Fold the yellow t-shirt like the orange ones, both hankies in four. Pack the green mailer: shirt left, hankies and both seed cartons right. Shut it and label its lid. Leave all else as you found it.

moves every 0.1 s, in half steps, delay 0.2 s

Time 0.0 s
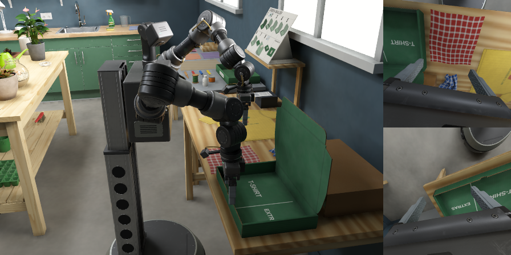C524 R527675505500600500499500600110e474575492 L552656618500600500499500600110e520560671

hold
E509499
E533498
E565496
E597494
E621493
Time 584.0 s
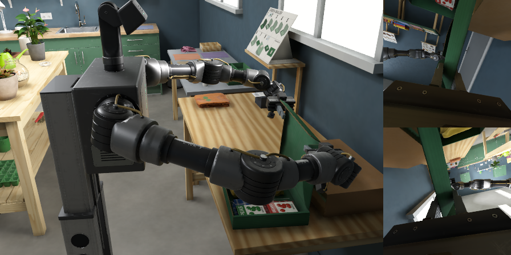C524 R594640518492518598400495493027e534611429 L592640584506517402600505507018e517607642

L502500500500498498497
L500500500500498500497
L500500500502500500497
L500500500502500500497
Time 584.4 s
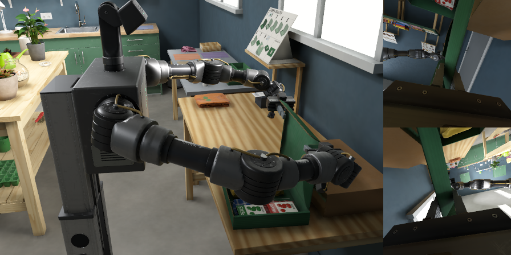C524 R594640518492518598400495492027e534611429 L592640585506517402600504506015e517607642

L500500500500498500497
L500500500500500500497
L500500502500500500500
L500500500500500500497
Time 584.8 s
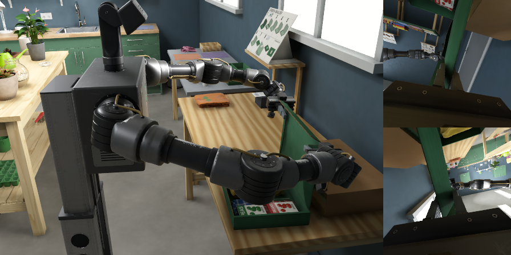C524 R594640518492518598400495492027e534611429 L592640585506518402600504507011e516607642

hold
hold
hold
R496500500500500498500 L494500500500500498500
R490500499500500496500 L490500499500500496500
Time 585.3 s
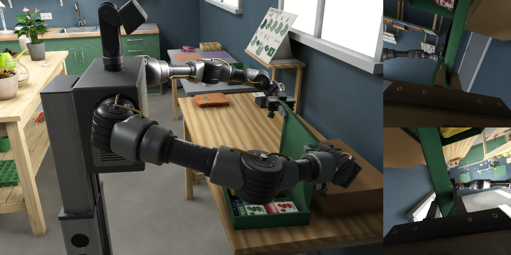C524 R594640518492518598400495492027e534611429 L592640585506518402600504507008e517607642

R486502499501500492500 L482502499500500494500
R480502499501500490500 L478502499501500492500
R474502498501500486500 L470504498501500488500
R468504496501500484500 L466504498501500484500
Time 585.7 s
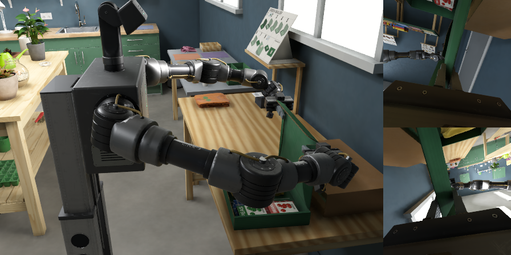C524 R592640518492518598400500492027e533612426 L589640584507518402600500507008e515607645

R466504496501500482500 L464506498501500482500
R466506496501500482500 L464506498501500482500
R466508496503500482500 L464508500501502482500
R466508496503500482500 L466508500499502482500
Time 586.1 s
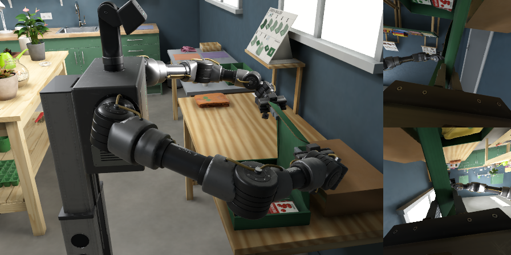C524 R586641517494518598401511492027e529614419 L583640584509518402599488507008e508609653

R468510498501500482500 L466510500499500482500
R468510498501500482500 L466510500501500482500
R468512498501500482500 L466512500501500482500
R468512496501500482500 L466514500501500482500
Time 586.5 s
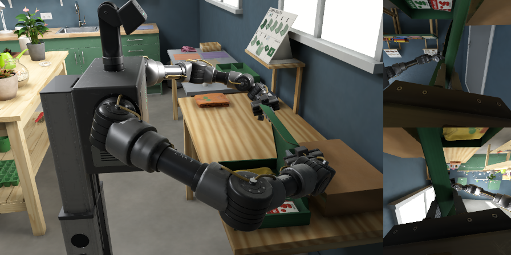C524 R579643516496517598403524492027e525617413 L576642583511517402597475507008e500612659

R468514496503500482500e480506475 L466514500501500482500
R468514496503500482500 L466516500501502482500
R468516498501500482500 L468516500501502482500
R470516498501500482500 L468518500501500482500
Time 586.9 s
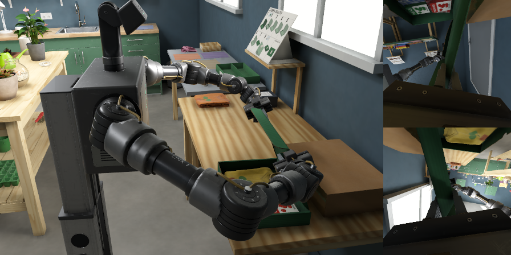C524 R571646516499516599408538493028e520619407 L568645583514516402592461506008e492614665

R470518498501500482500 L468520500501500482500
R470518498501500482500 L470520500501500482500
R474516498501500484500 L474518500501502484500
R480514499503500486500 L480516501501502488500
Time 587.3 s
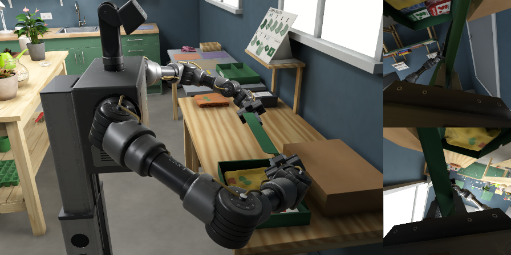C524 R565649515501516599414550493028e517621403 L561648582516515403586449506008e487616668

R486510497503500490500 L484512501501500492500
R490508497500500494500 L488510501500500494500
L494506502500500496500
R498502500500500498500
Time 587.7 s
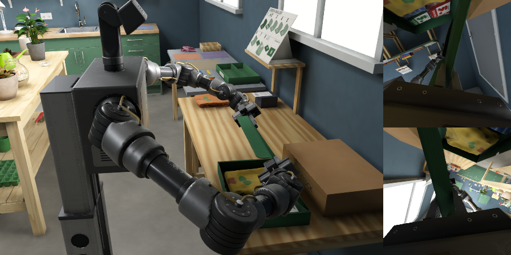C524 R561652515502515599418557493028e515623401 L558650582517515403582443506008e484617670

hold
hold
R498502500500500498500 L496506504500500498500
R494506500500500496500 L492508503500500496500
R488510499501500492500 L488512501501500492500
